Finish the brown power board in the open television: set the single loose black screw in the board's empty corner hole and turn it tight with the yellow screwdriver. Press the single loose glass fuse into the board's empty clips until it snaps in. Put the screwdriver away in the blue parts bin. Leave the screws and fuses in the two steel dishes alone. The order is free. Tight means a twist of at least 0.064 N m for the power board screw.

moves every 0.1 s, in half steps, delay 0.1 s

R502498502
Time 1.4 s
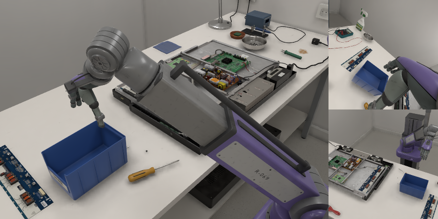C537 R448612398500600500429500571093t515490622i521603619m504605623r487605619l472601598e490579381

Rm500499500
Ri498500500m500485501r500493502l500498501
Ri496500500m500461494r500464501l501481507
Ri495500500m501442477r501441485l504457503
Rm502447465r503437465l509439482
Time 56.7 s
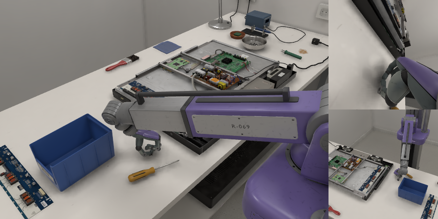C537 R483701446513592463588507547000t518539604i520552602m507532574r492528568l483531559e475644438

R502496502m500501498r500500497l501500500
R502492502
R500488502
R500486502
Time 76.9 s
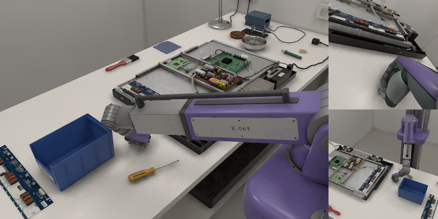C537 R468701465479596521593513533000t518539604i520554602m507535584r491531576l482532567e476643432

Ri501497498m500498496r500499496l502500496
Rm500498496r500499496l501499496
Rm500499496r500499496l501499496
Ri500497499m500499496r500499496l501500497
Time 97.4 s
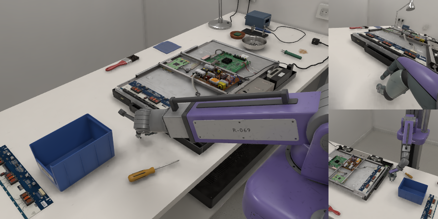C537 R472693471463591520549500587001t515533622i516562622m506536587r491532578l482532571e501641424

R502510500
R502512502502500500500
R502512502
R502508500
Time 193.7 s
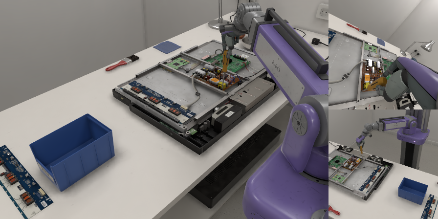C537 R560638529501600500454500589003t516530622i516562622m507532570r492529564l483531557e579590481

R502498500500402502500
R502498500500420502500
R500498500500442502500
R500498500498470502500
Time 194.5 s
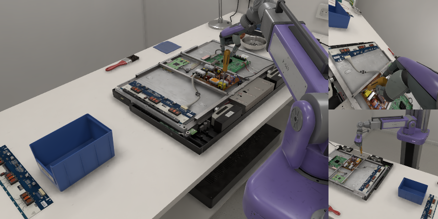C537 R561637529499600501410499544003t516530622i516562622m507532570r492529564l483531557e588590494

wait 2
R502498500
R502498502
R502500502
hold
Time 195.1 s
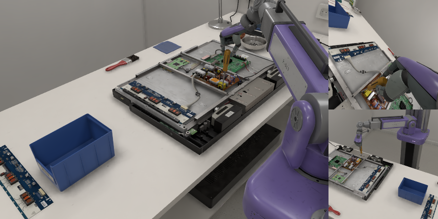C537 R561638529499600501410499544003t516530622i516562622m507532570r492529564l483531557e589590495

R502502500
hold
R500502498500510500500
R496504499500530498500
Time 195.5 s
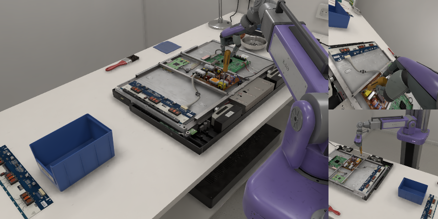C537 R561638529499600500412499547003t516530622i516562622m507532570r492529564l483531557e588591494

R498504498500552498500
R500504498500574500500
R500502498500590500500
R498502498500594500500
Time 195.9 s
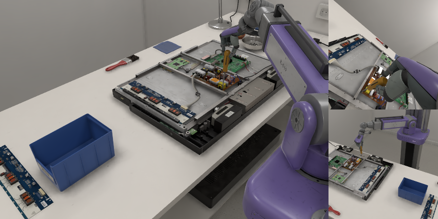C537 R561638529500600499452500588002t516530622i516562622m507532570r492529564l483531557e582591483

R497502497502594500500
R497504497502594500500
R500504500500596500500
R500502500500596500500
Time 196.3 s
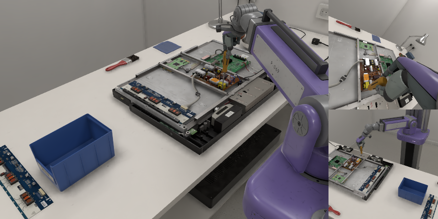C537 R560638528499600500510500599002t516530622i516562622m507532570r492529564l483531557e568591476

R497502503500596498500
R496504501500594498500
R498504500500594498500
R499502504498594498500
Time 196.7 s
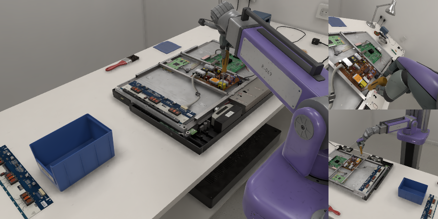C537 R560638529499600501571500570002t516530622i516562622m507532570r492529564l483531557e552591483

R501504504498594500500
R500504502498594500500
R498502500498584498500
R498504502498566498500
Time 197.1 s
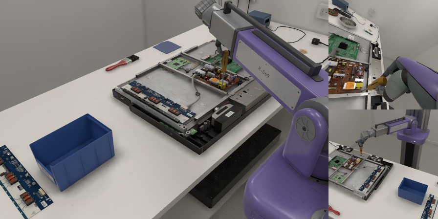C537 R560638529499600501599501512002t516530622i516562622m507532570r492529564l483531557e542590499

R502504502498542500500
R502502500498520500500
hold
hold
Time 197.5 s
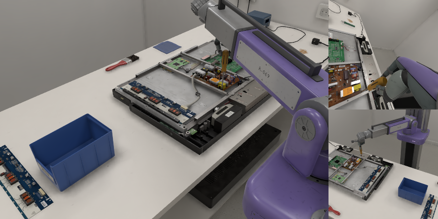C537 R560638529500600501600501492002t516530622i516562622m507532570r492529564l483531557e541590504

hold
R502498500
R502494498500496500500
R502494498500478500500
R502496498500456500500
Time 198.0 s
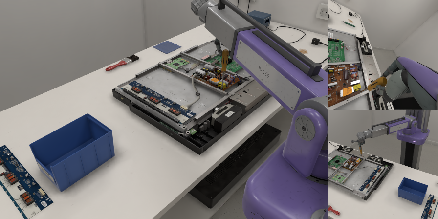C537 R560638529500600501600500499003t516530622i516562622m507532570r492529564l483531557e542590502

R502498498500428500500
R502498498500406500500
R501496496502394500500
R501496496502392500500
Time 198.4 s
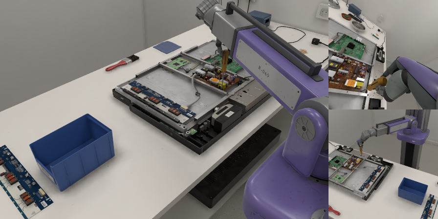C537 R560638529500600499575500566003t516530622i516562622m507532570r492529564l483531557e549590487

R503498497502392502500
R506498499502392502500
R506498499502392502500
R503498497502394502500
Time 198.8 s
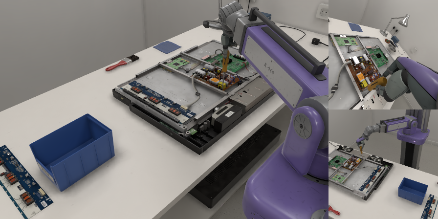C537 R560638529500600499515501599003t516530622i516562622m507532570r492529564l483531557e566590477

R504498499502394502500
R502498500502394502500
R502498502500392502500
R502498502500396502500
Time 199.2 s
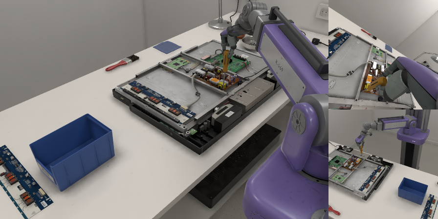C537 R560638529501600500441500581003t516530622i516562622m507532570r492529564l483531557e582590483

R505498503501414504500t504533483
R501496504498436502500
R502496502498466502500
R502498500
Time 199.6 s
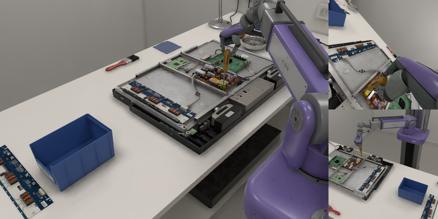C537 R561637529500600501411499545002t516530622i516562622m507532570r492529564l483531557e588590495

hold
R500498498
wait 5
R498500498
hold
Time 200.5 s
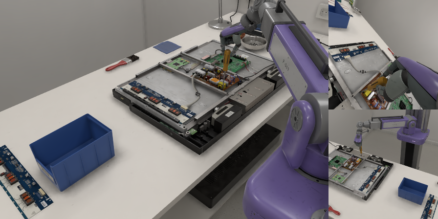C537 R561637529499600501411499545002t516530622i516562622m507532570r492529564l483531557e588590495

R500502500
R500502500
R500504498
R500502498500510500500
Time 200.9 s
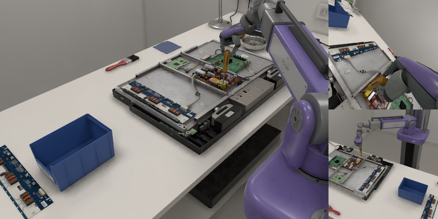C537 R561638529499600501411499545002t516530622i516562622m507532570r492529564l483531557e588591495

R500502498500528500500
R500504498500552500500
R498502498500574498500
R498502498500588498500
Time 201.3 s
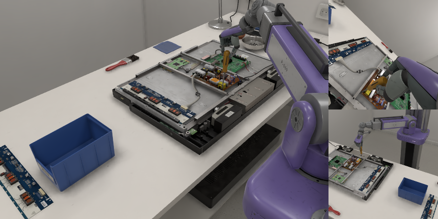C537 R560639529500600500438500578002t515530621i516562622m507532570r492529564l483531557e584591487

R500502500500592500500
R500502500500594500500
R500502500500594500500
R496504499502594498500
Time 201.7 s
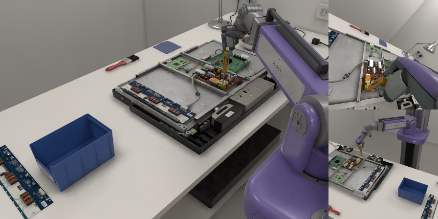C537 R560639529499600500492500600002t515530621i516562622m507532570r492529564l483531557e572591477

R498504498502596498500
R498502500500594498500
R503504503498594500500
R503504503498596500500
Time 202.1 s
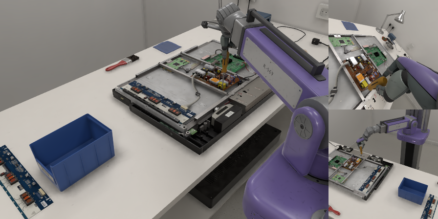C537 R560639529499600501557500582002t515530621i516562622m507532570r492529564l483531557e556591480

R500504502498596498500
R498504500498596498500
R498502500498594498500
R498502500498584498500
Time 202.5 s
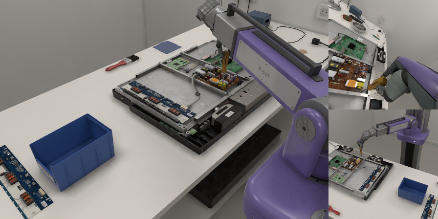C537 R560639529499600501596501527002t515530621i516562622m507532570r492529564l483531557e544591494

R502504500498566500500
R502504500498542500500
R502504498498520500500
hold
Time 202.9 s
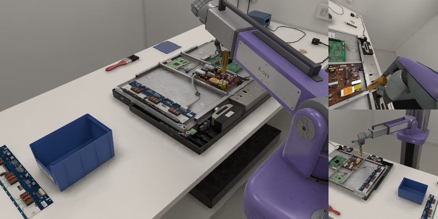C537 R560639529500600502600500493002t515530621i516562622m507532570r492529564l483531557e541591503

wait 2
R500498500
R500494502498496500500
R502494502498478500500
R502496498500454500500
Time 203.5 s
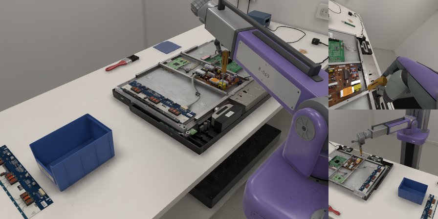C537 R560638530500600500600500499002t515530621i516562622m507532570r492529564l483531557e542590503

R499498496500426500500
R500498498500406500500
R501496496502396500500
R505496497502394502500
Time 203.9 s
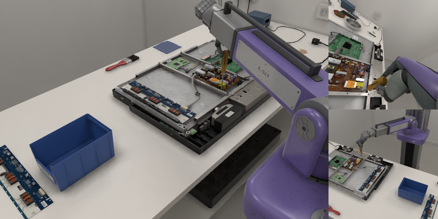C537 R560638530500600500586501551002t515530621i516562622m507532570r492529564l483531557e549591487

R505498497502392502500
R502498498502392500500
R503498497502392502500
R504498499502392502500
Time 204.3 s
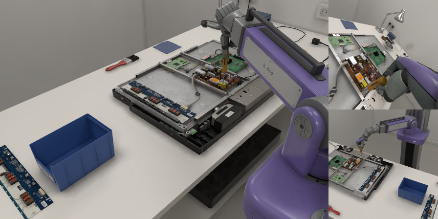C537 R560638529500600499515501599002t515530621i516562622m507532570r492529564l483531557e566591477

R504498499502394502500
R502498500502394502500
R502496502500392502500
R502496502500396502500
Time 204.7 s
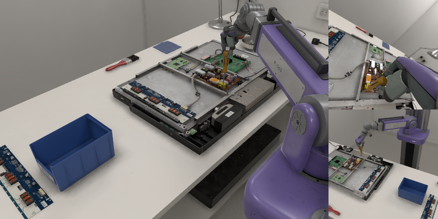C537 R560638529501600500449500586002t515530621i516562622m507532570r492529564l483531557e582591484

R504496501501414504500
R504498499501436504500
R500498502498464502500
hold
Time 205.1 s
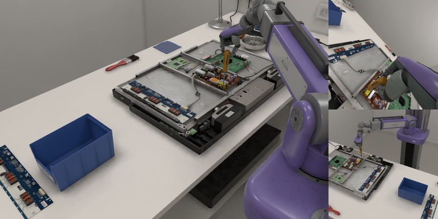C537 R561638529499600501410499544002t515530621i516562622m507532570r492529564l483531557e588591495

hold
hold
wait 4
R502500498
R502502498
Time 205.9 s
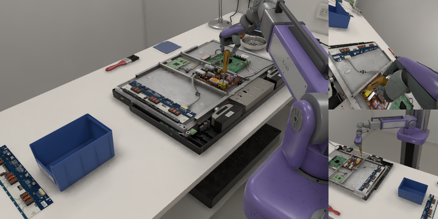C537 R561638529499600500410499544002t515530621i516562622m507532570r492529564l483531557e588591495

R500504498
R500504498
hold
R500502500500510500500
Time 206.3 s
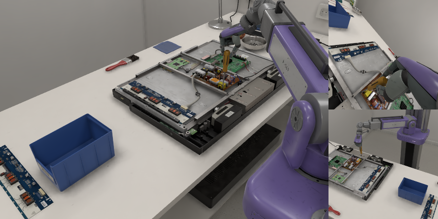C537 R561638529499600500410499544002t515530621i516562622m507532570r492529564l483531557e588591495

R500502500500528500500t504532484
R498504498500552498500
R497504497500576498500
R500502498500590500500
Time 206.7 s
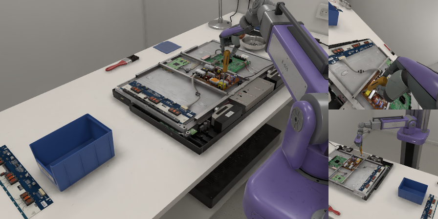C537 R560638529500600500425500566002t515530621i516562622m507532570r492529564l483531557e584591487

R498502500500594500500
R498502498502594500500
R500502498502596500500
R500504500500596500500
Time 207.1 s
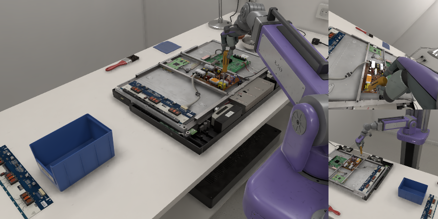C537 R560638529499600500483500599002t515530621i516562622m507532570r492529564l483531557e572591477

R500504502500596500500
R498502502500594498500
R498502500500596498500
R498504502500596498500
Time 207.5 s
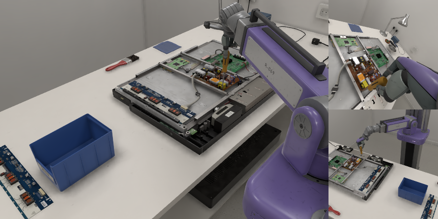C537 R560638529499600500550500587002t515530621i516562622m507532570r492529564l483531557e556591480

R498504502500596498500
R502502502498596500500
R502502502498594500500
R498504502498584498500
